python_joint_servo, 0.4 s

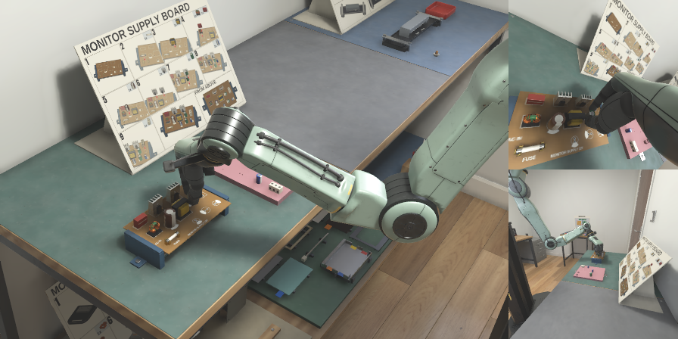R joints 0 16 102 -36 -96 53, 621 -117 69, 2 -5 -100, 43 -90 5, 2, tips 19 42 149, 21 72 150, 8 54 76, -14 51 67. Torso joints 634. Camera 479 887 876, 2 -81 -59, -100 -6 6
arm.servo_j([0.008, 0.271, 1.782, -0.623, -1.676, 0.924])
arm.gripper.move(0.002)
arm.move_thumb(0.019, 0.042, 0.149)
arm.move_index(0.021, 0.072, 0.150)
arm.move_middle(0.008, 0.054, 0.076)
arm.move_ring(-0.014, 0.051, 0.067)
torso.move(0.634)

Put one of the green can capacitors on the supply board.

arm.servo_j([0.008, 0.270, 1.781, -0.623, -1.674, 0.925])
arm.gripper.move(0.004)
arm.move_thumb(0.019, 0.041, 0.149)
arm.move_index(0.021, 0.073, 0.150)
